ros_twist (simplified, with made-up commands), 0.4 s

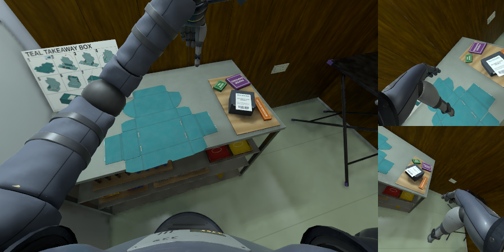R 350 -502 1155, 0 0 -100, 100 0 0, 96, tips 15 -12 123, 21 106 124, 4 106 125, -13 107 122, -28 104 102. L 611 -25 1173, 0 0 -100, -100 0 0, 96, tips 15 12 123, 21 -106 124, 4 -106 125, -13 -107 122, -28 -104 102. Base. Head 0 54. Camera 124 -1 1438, 59 0 -81, 0 -100 0

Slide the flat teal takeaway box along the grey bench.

right_twist: {linear: {x: 0.000, y: 0.000, z: 0.000}, angular: {x: 0.00, y: 0.00, z: 0.00}}
right_gripper: {position: 0.096}
right_thumb: {thumb_x: 0.000, thumb_y: 0.000, thumb_z: 0.000}
right_index: {index_x: 0.000, index_y: 0.000, index_z: 0.000}
right_middle: {middle_x: 0.000, middle_y: 0.000, middle_z: 0.000}
right_ring: {ring_x: 0.000, ring_y: 0.000, ring_z: 0.000}
right_little: {little_x: 0.000, little_y: 0.000, little_z: 0.000}
left_twist: {linear: {x: 0.000, y: 0.000, z: -0.001}, angular: {x: 0.00, y: 0.00, z: 0.00}}
left_gripper: {position: 0.096}
left_thumb: {thumb_x: 0.000, thumb_y: 0.000, thumb_z: 0.000}
left_index: {index_x: 0.000, index_y: 0.000, index_z: 0.000}
left_middle: {middle_x: 0.000, middle_y: 0.000, middle_z: 0.000}
left_ring: {ring_x: 0.000, ring_y: 0.000, ring_z: 0.000}
left_little: {little_x: 0.000, little_y: 0.000, little_z: 0.000}
cmd_vel: {linear: {x: 0.000, y: 0.000}, angular: {z: 0.501}}
head: {pan: 0.00, tilt: 0.00}
